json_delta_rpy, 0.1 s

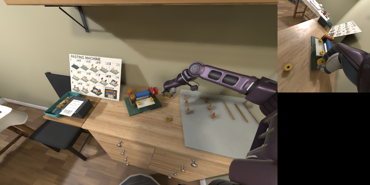R 487 -242 141, 0 0 -100, 41 91 0, 11, tips 13 23 104, 13 55 105, 5 38 53, -9 36 47, -18 36 43. Base. Camera 133 -17 525, 72 -12 -68, -16 -99 0

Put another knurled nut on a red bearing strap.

{"arm": {"position": {"x": 14.2, "y": 8.6, "z": -0.5}, "rotation": {"roll": 0.2, "pitch": -0.4, "yaw": 3.7}, "grip": 0.00}}
